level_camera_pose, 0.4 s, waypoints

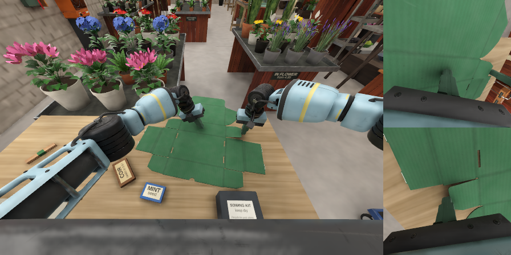R 253 489 386, 1 100 -1, -98 1 21, 0. L 49 500 432, 50 86 -10, 84 -51 -17, 0. Base. Head 0 50. Camera 517, 0 76 64, 100 0 0
R563622346501600499402501521000 L512625358550586490584449483000 B500500500 E500500

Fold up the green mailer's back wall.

R557614348500600500402500520000 L513626358550586490584449483000
